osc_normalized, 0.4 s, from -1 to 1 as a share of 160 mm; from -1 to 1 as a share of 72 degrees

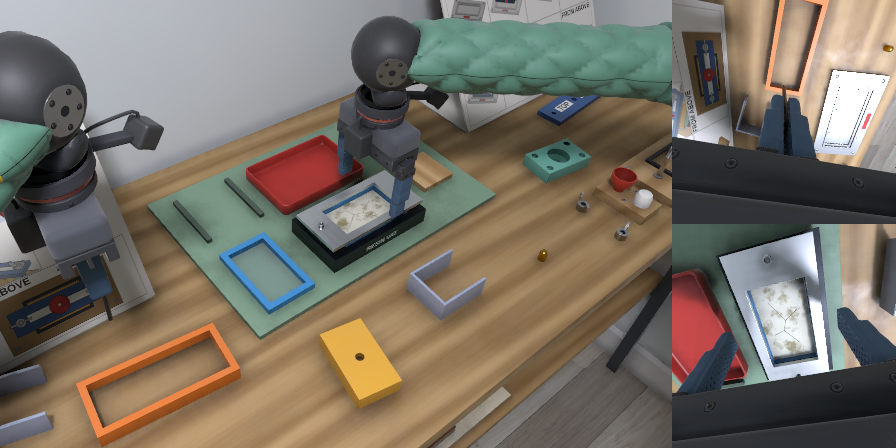R 772 -239 83, 0 0 -100, -100 -1 0, 100. L 727 162 198, -1 -5 -100, -99 12 1, 4. Base. Camera 302 246 667, 53 -48 -70, -63 -78 6

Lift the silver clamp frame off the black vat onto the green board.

[0.000, -0.001, -0.133, 0.000, 0.000, 0.000, -0.72, 0.001, -0.002, 0.000, 0.000, 0.000, 0.000, 1.00, 0.000, 0.000, 0.000]
